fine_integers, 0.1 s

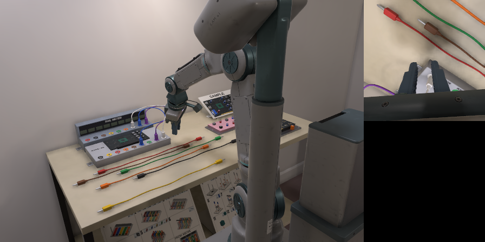R 546 -39 77, 31 -12 -94, -55 78 -28, 22. Base. Camera -393 517 570, 78 -49 -39, -55 -84 -5
54593,-3888,7734,-9029,27175,-3055,2173,0,0,0

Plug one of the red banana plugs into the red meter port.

54421,-5084,7640,-10892,27662,-3892,2173,1,0,0
